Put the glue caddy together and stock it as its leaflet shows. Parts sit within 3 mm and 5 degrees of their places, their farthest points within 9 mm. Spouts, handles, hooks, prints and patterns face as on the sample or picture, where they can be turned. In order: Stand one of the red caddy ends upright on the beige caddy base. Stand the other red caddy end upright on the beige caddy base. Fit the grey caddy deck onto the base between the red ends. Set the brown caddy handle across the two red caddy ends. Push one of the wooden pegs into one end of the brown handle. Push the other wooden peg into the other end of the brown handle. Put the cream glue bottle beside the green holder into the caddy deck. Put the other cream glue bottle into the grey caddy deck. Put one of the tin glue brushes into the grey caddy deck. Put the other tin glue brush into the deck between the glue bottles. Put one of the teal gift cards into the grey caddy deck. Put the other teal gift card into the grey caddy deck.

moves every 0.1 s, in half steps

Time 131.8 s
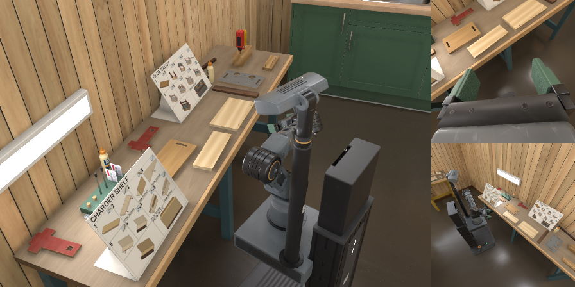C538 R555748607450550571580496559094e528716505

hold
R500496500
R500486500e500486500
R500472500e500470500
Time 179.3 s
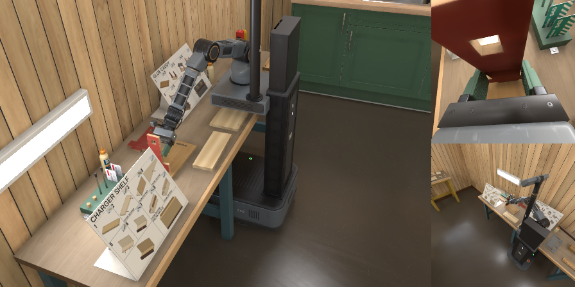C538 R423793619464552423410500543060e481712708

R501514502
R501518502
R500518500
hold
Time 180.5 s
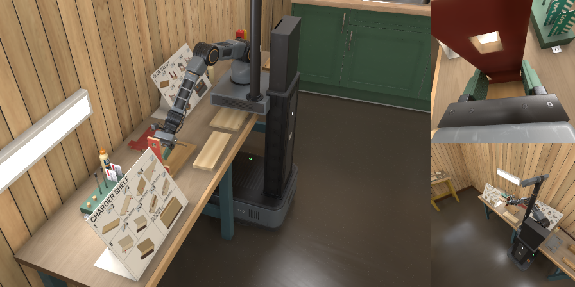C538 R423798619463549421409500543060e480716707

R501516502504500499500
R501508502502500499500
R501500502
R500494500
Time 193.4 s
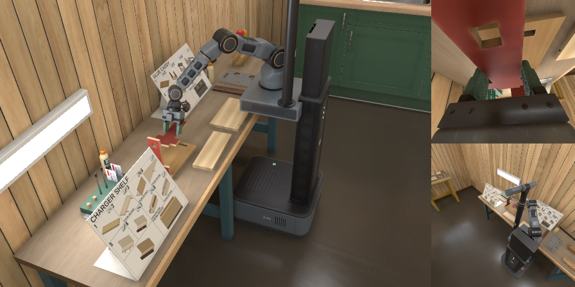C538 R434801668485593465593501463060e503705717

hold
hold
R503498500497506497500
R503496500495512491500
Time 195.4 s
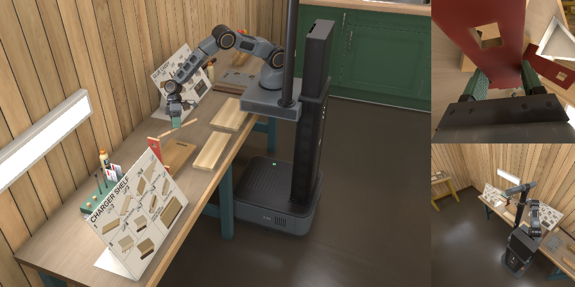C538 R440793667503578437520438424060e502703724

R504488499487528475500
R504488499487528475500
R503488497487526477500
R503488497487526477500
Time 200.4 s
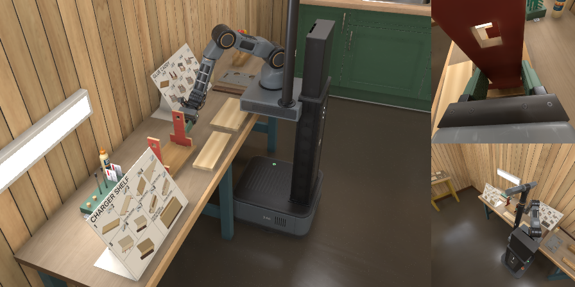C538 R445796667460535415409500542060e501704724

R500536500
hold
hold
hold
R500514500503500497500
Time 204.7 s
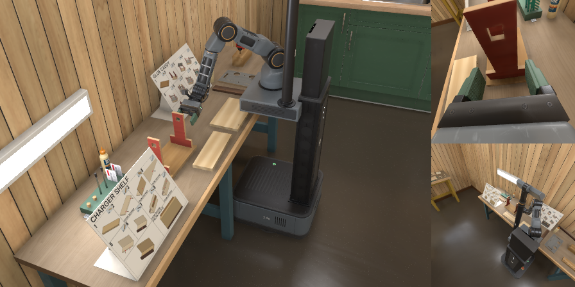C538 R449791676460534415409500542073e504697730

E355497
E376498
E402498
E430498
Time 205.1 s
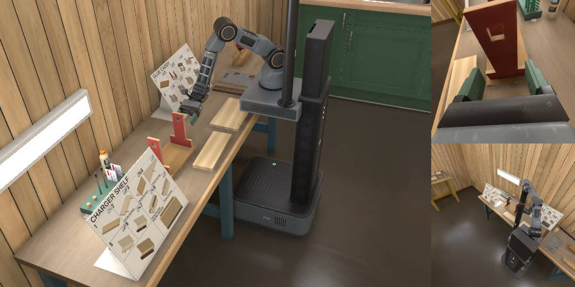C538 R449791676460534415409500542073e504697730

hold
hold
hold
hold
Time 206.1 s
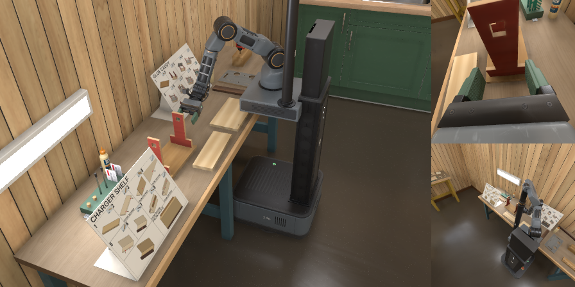C538 R451791679463535414408496538073e504696732

R533502558509476516500
R536502568510472519500
R539502571511470521500
R541502572511470521500
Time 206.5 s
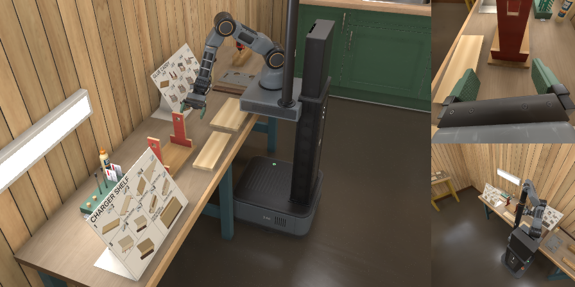C538 R458791693474537411404481520094e504694742

R541502572511468521500
R540502573511468521500
R541502576511470521500
R541502576512470520500
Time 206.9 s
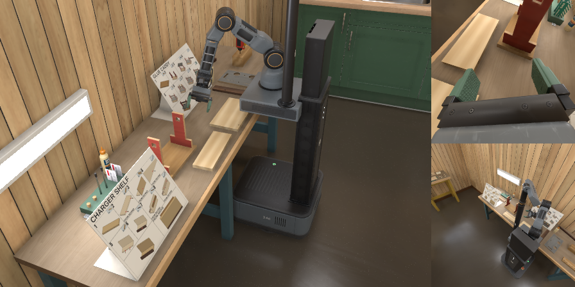C538 R466792709488541410406465496094e505692752

R542502574512470520500
R542504574511470521500
R541504576511470521500
R541504578512468520500
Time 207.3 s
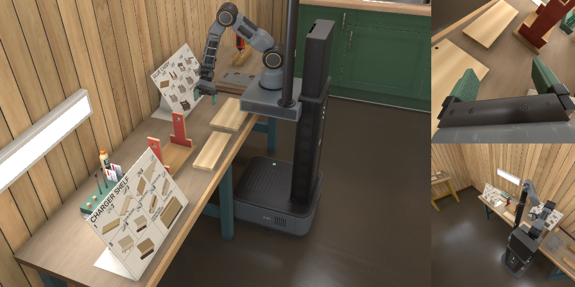C538 R475792725500548412416453474094e508690762

R541504578512468520500
R541504576511470521500
R541504576511470521500
R541504578512468520500
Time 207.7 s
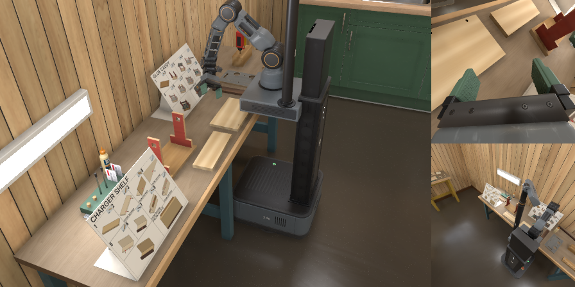C538 R484793741511556418432444453094e512688770

R540504580512468520500
R540504580511470521500
R540504580513470522500
R538504579514468520500
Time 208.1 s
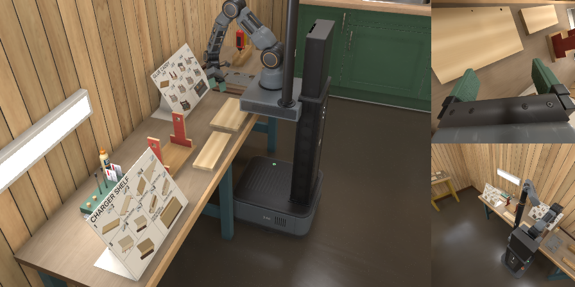C538 R492794758519564426453440435094e517686776

R538504579514468520500
R538504579512470520500
R538504579512470520500
R537506581514468520500
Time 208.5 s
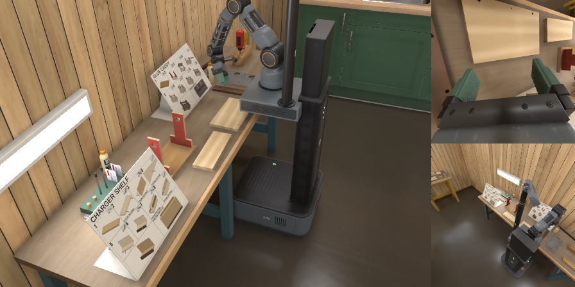C538 R501795775525573437478441423094e523684781

R537506581514468520500
R537506581514470520500
R535506580514470520500
R535506580514468520500
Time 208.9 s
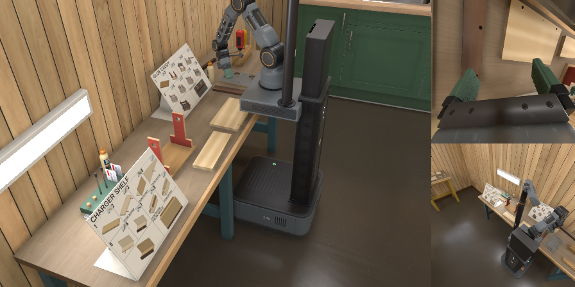C538 R508796792526582450504447415094e529683785

R535506580514468518500
R534506579514468518500
R532508577514470520500
R532508577514470520500
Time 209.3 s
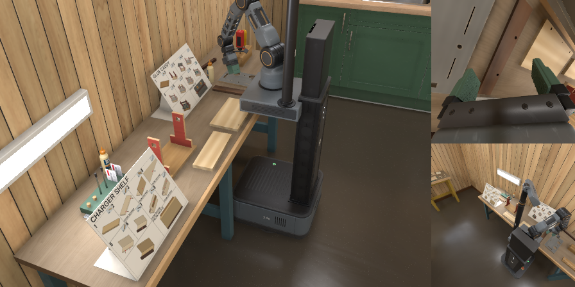C538 R516797808524590463530457415094e534682789

R532510577514468518500
R529512574514468518500
R529514569514468518500
R528514567514468518500
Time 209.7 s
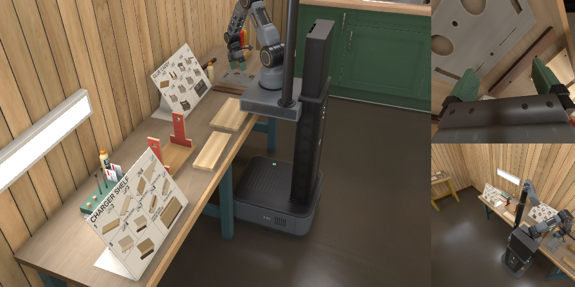C538 R523799824518596477554471421094e540682793

R527516564512468518500
R522522560513470516500
R520528553513470516500
R519532546513468516500
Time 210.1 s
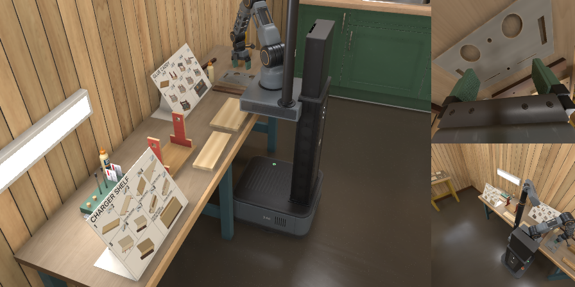C538 R528804837510599489574485434094e543685798

R515536538513468516500
R509538527512472513500
R505538515509476510500
R502532507508482507500
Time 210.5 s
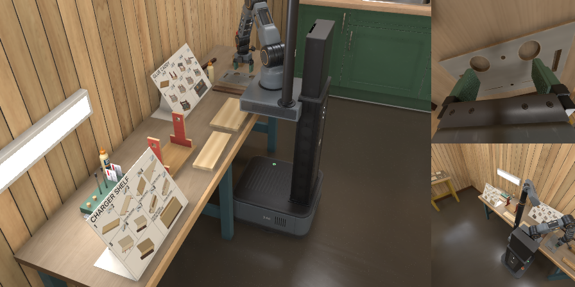C538 R530812843502600498587497451094e545689803

R499524502505488504500
R500512500503494503500
hold
R500500500
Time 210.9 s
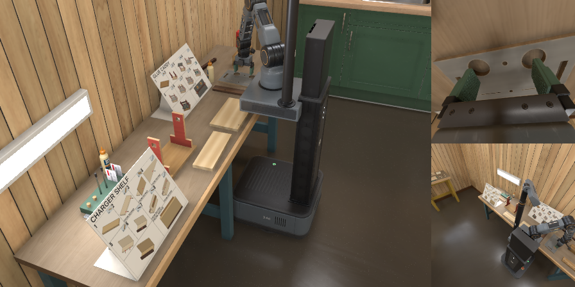C538 R530815843500600501590501456094e545690804

hold
hold
hold
R503512497
R508526497501498498500
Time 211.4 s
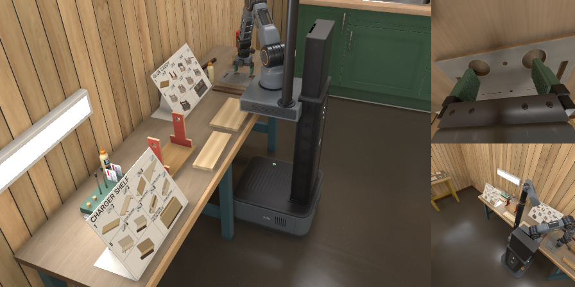C538 R530816843500600501590501456094e545691805

R507528498
R503524499500500500500
R500520500
R500518500
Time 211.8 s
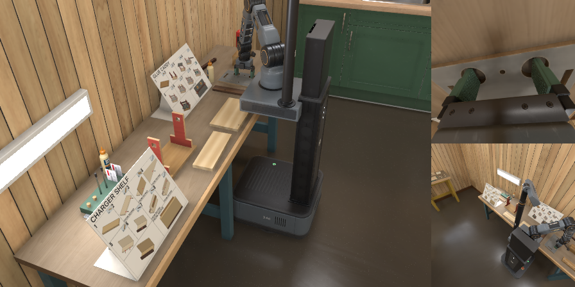C538 R531821842500600501590500456094e544695808

R500510500
R500504500
hold
hold
R498500499500500500460
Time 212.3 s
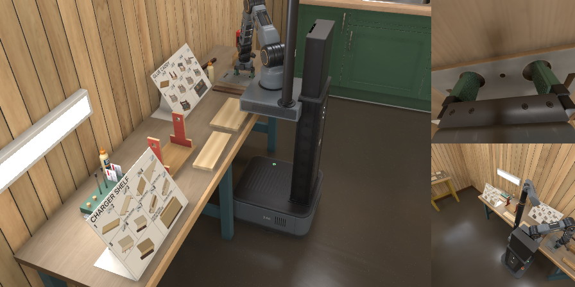C538 R531823843500600501590500456094e544696808

R498500499500500500460
R500500500500500500460
R500500500500500500460
R500500500500500500460
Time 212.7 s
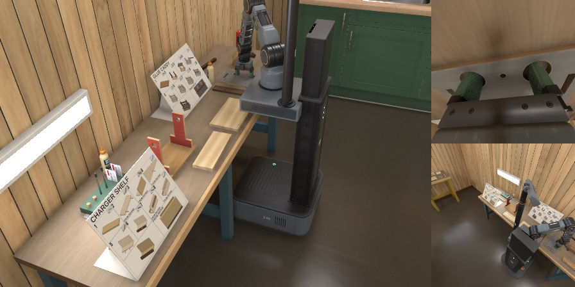C538 R531823843500600501590500456082e544696808

R500500500500500500490
R500500500500500500490
R500500500500500500490
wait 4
R500480500
R500458500
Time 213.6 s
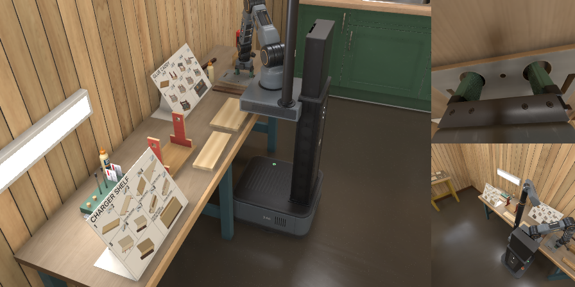C538 R531820843500600501590500456082e544695808

R500438500500498500500
R499428497499496502500
R490418487500494504500
R480410473503492508500
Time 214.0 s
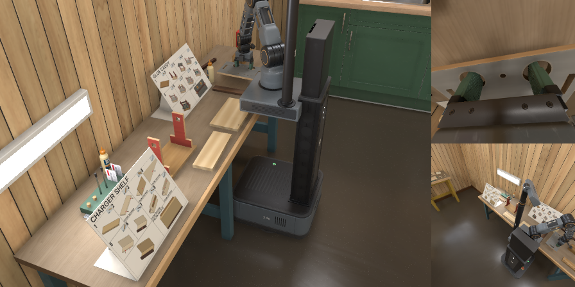C538 R530805841498600502591503459082e547685799

R467412457503492508500
R454418446502494507500
R445430436500494506500
R442440428498494506500
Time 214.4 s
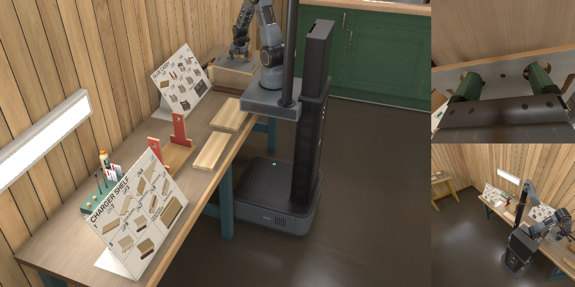C538 R520788829493600504593508464082e549673782

R442448422497492503500
R443454416496490500500
R447460411496488499500
R447466409496484499500
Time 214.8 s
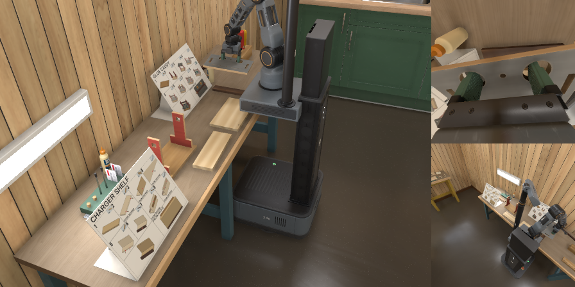C538 R508779811493600502595507471082e550667768

R451470406495482496500
R454472403495480496500
R457476400495478496500
R460478399496478494500
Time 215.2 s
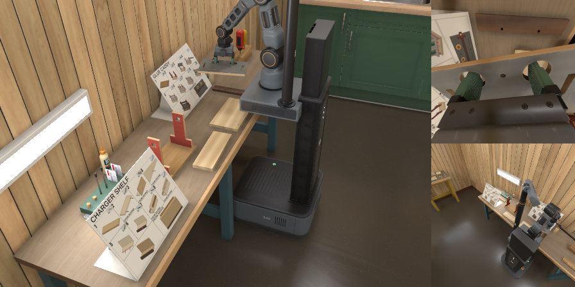C538 R500774793496600500599504484082e552665758

R462480399496478494500
R464480398498476495500
R467482397498476495500
R465482396498476495500
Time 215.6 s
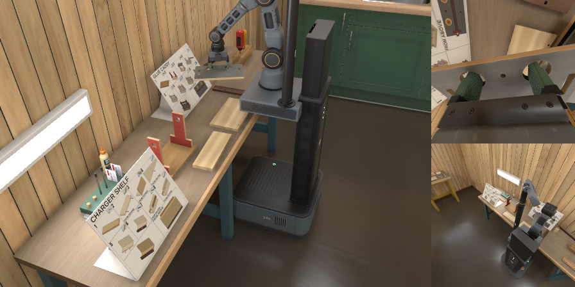C538 R492770771500600499600500500082e554664752

R467484397497474497500
R468484395497474497500
R470484394498474495500
R468484393498476495500
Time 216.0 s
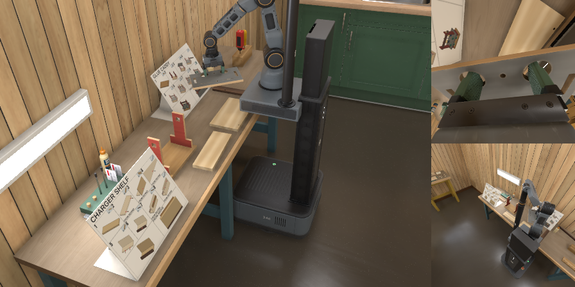C538 R485766746504600499598496521082e551664749

R470486394497476497500
R470486394499476497500
R473486393499474497500
R471486392499474497500
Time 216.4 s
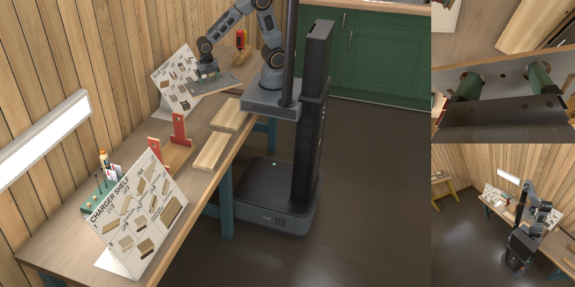C538 R480763723507600500592494539082e546666743

R473486393499476497500
R474486391499476497500
R474488389499476497500
R474490389501476498500
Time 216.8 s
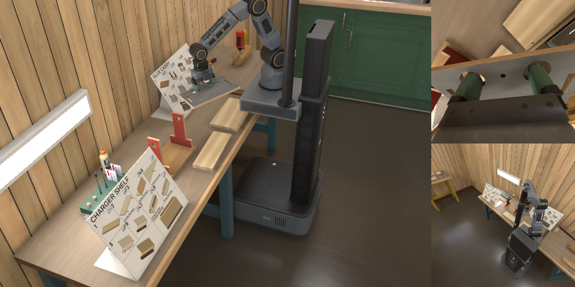C538 R475761701508600502584492554082e538669735

R475490392501476498500
R476490390498476499500
R476490390498476499500
R478490391500476500500
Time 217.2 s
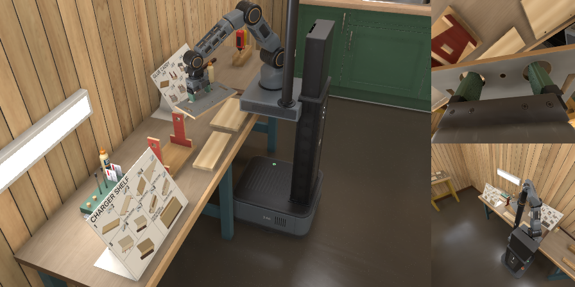C538 R471758678508600504573491568082e531676724

R479492389499476502500
R479492389499476502500
R481492390497474501500
R481494388497474503500
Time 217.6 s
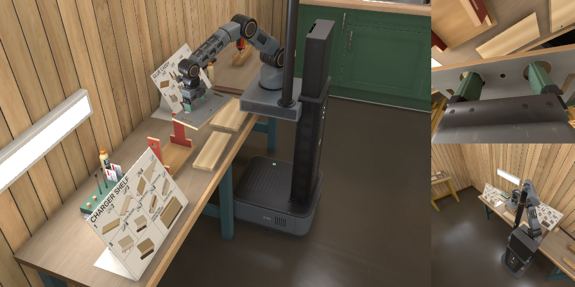C538 R467757655506600505560492580082e525686711

R482494390496476505500
R485496395494478504500
R489496412494480504500
R493498431493484506500
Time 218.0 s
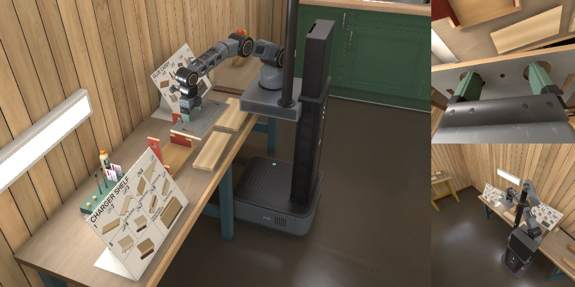C538 R465756635502600504547496588082e520703698

R495498451494488504500
R497498469495492502500
R498498484
hold
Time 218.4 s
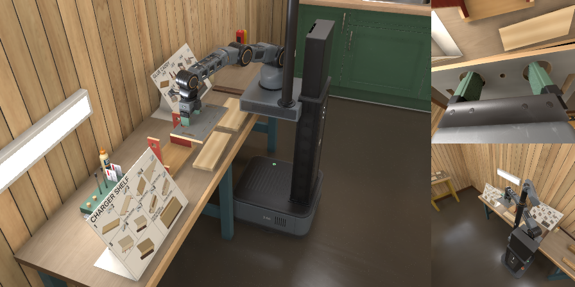C538 R464756629500600501543499591082e519711693

hold
hold
B504500500
B514500500
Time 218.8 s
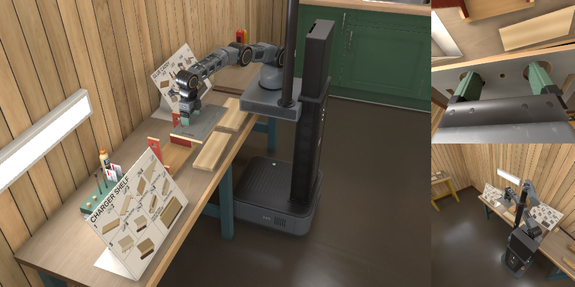C538 R464756629500600501543499590082e518712693

B529500500
B543500499
B553500498
B559500498
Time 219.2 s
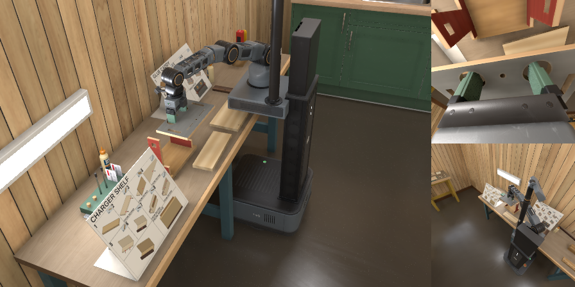C538 R446756637500600501543499590082e503712700

B560500498
B557500499
B550500499
B539500499
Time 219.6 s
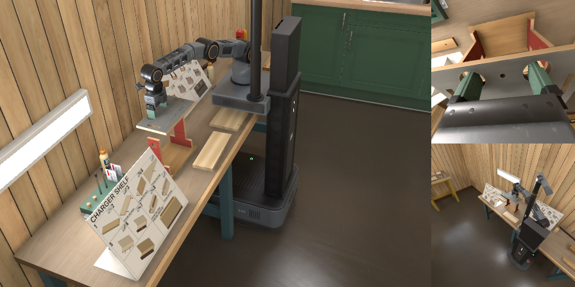C538 R424756646500600501543499590082e481712710

B524500499
hold
hold
hold
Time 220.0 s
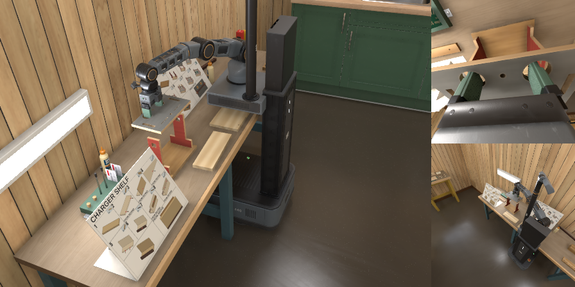C538 R421756648500600501543499590082e475712712

hold
hold
hold
hold
E507500
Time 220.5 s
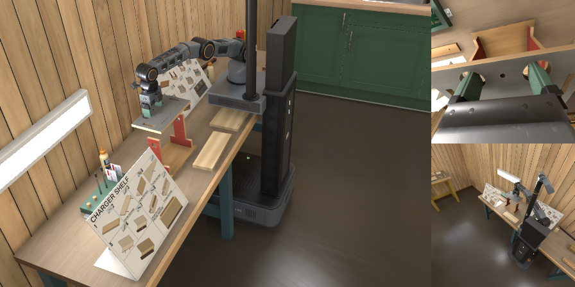C538 R421756648500600501543499590082e476712712

E526499
E554498
E584496
E613495
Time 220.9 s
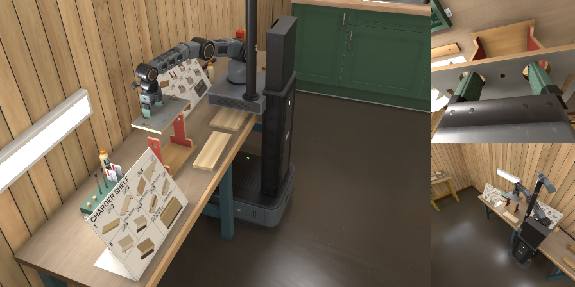C538 R421756648500600501543499590082e476712712

E637494
E655493
E667492
E672492
